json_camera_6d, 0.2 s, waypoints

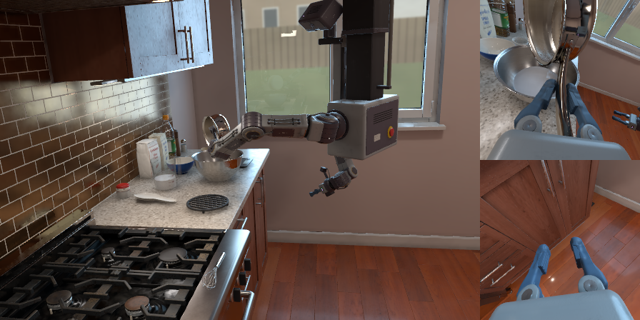R 377 163 2052, -58 41 70, 67 -24 70, 32. L -83 -58 1870, 9 -4 99, 99 -7 -10, 12. Base. Camera 1548, -6 -96 -27
{"right": {"position": [0.377, 0.163, 2.052], "rotation": [-0.456, -0.880, 0.130, 0.671, -0.244, 0.700], "gripper": 0.032}, "left": {"position": [-0.083, -0.058, 1.870], "rotation": [-0.078, -0.996, -0.034, 0.993, -0.075, -0.096], "gripper": 0.012}, "base": [0.000, 0.000, 0.000]}

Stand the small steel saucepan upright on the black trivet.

{"right": {"position": [0.377, 0.163, 2.052], "rotation": [-0.456, -0.880, 0.130, 0.671, -0.245, 0.700], "gripper": 0.032}, "left": {"position": [-0.097, -0.060, 1.826], "rotation": [0.114, -0.991, 0.065, 0.993, 0.111, -0.051], "gripper": 0.000}, "base": [0.000, 0.000, 0.000]}
